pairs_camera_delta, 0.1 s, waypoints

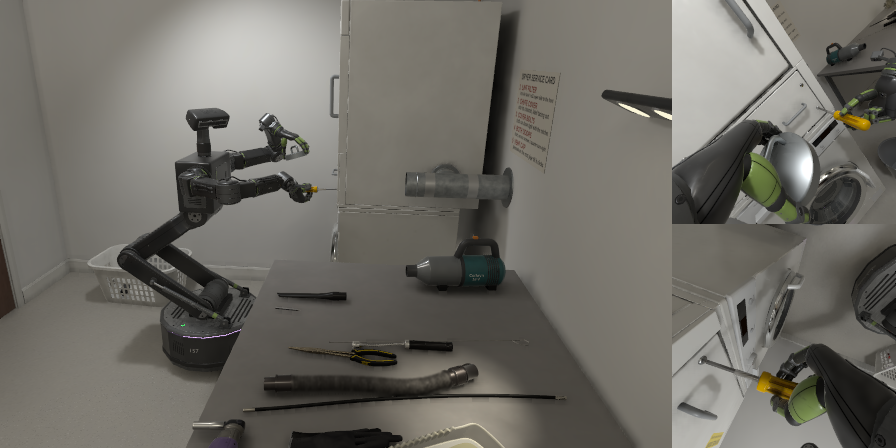R -125 -161 2283, 44 -38 82, -3 90 43, 23, tips 16 28 124, 23 67 126, 6 66 126, -10 43 56, -22 41 51. L -202 -344 2422, 28 94 20, -89 18 42, 96, tips 15 14 121, 20 -108 122, 4 -108 125, -12 -106 122, -28 -106 100. Base. Camera 747, 2 -95 -33

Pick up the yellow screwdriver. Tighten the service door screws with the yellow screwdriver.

R: position x=+6 y=-1 z=-1 rotation rx=+0.6 ry=+0.1 rz=+0.2 grip=-15 thumb thumb_x=+10 thumb_y=+30 thumb_z=-11 index index_x=-2 index_y=-18 index_z=-6 middle middle_x=-1 middle_y=-17 middle_z=-8 | L: position x=+1 y=+0 z=+0 rotation rx=-0.2 ry=+0.2 rz=+0.5 grip=-3 thumb thumb_x=-3 thumb_y=-11 thumb_z=+2 index index_x=-1 index_y=+7 index_z=+2 middle middle_x=+0 middle_y=+10 middle_z=+2 ring ring_x=+1 ring_y=+5 ring_z=+1 | base forward=+0 left=+0 turn_left=+0.0
